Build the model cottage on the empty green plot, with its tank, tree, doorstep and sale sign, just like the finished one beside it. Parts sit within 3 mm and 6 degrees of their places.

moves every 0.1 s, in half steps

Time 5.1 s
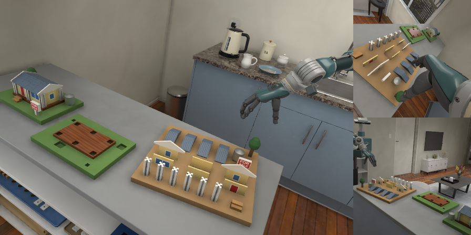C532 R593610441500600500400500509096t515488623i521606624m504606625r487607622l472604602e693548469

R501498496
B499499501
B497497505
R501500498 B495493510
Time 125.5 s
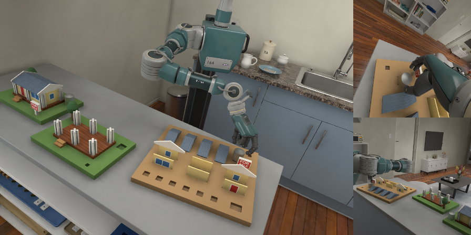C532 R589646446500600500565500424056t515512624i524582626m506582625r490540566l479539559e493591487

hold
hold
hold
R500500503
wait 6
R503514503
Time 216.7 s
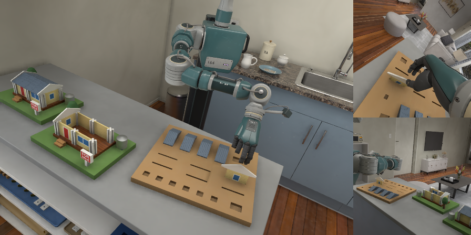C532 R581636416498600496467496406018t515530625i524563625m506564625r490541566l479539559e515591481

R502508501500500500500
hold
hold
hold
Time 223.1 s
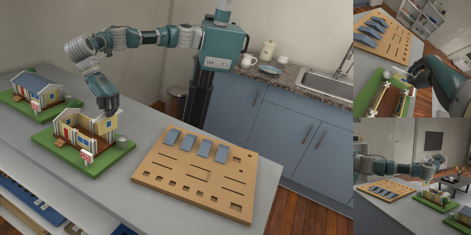C532 R458620437504600497585495447002t515537625i524555625m506554625r490541562l478540556e447583528

R464504509
R485512506502494501500
R497512503
R503508503
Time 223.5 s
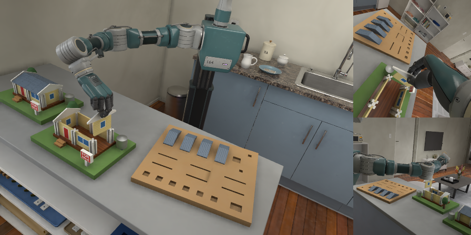C532 R454622437504600498587496451002t515537625i524555625m506554625r490541562l478540556e448583526

hold
hold
hold
R502498501
hold
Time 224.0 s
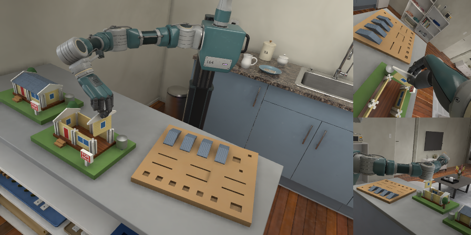C532 R454622437504600498587496451002t515537625i524555625m506554625r490541562l478540556e448583526

hold
hold
hold
hold
R505498504
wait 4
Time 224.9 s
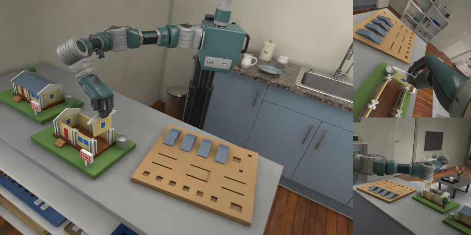C532 R455622437504600498587496451002t515537625i524555625m506554625r490541562l478540556e448583526

R503498503499498502500
R502500504500496500500
R502500504500496500500
R502502501500496500500
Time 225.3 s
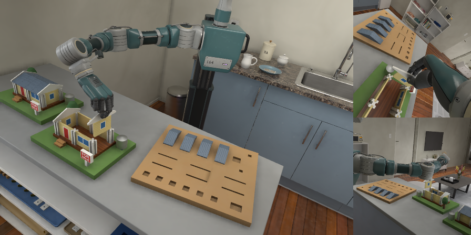C532 R454623437504600498588496453002t515537625i524555625m506554625r490541562l478540556e448583525

R503500503502496501500
R503500503502496501500
R503500503
R503502503500496500500
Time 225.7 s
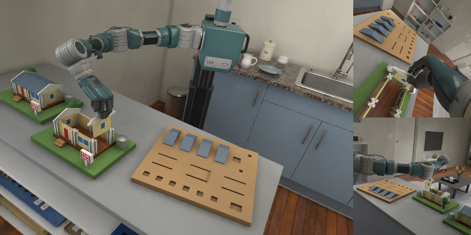C532 R454623437503600499589497455002t515537625i524555625m506554625r490541562l478540556e449583524

R502502504500496500500
R503502503500496500500
R503502503502496501500
R503504503
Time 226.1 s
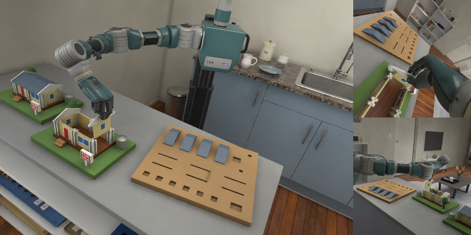C532 R454624437503600500591497458002t515537625i524555625m506554625r490541562l478540556e450584523

R502506504500498500500
R502508504
R502510504
R503510503
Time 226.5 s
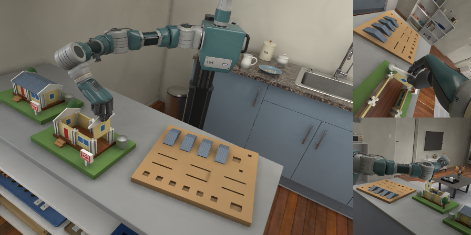C532 R454626438503600500591497458002t515537625i524555625m506554625r490541562l478540556e450584523

R503506503
R503502503
R503500503
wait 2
R503500503
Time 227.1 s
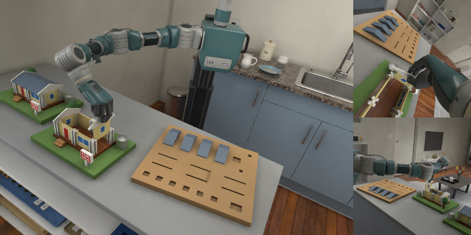C532 R454627437503600500591497458002t515537625i524555625m506554625r490541562l478540556e450585523

R503504503
R503518503
R503532503
R502540504
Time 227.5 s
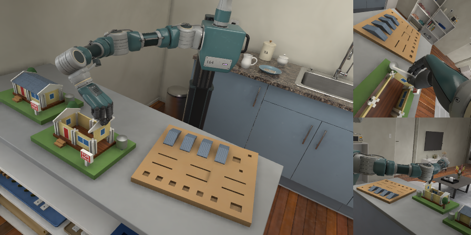C532 R454631437503600500591497458002t515537625i524555625m506554625r490541562l478540556e450586523

R502538504
R503530503
R503520503499500502500
R503512503
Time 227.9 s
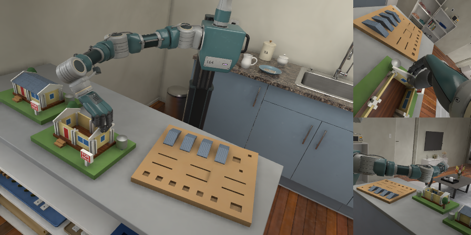C532 R454638437503600499591497458002t515537625i524555625m506554625r490541562l478540556e450589523

R502506504
hold
hold
hold
R503500503t500502500i500499500m500499500
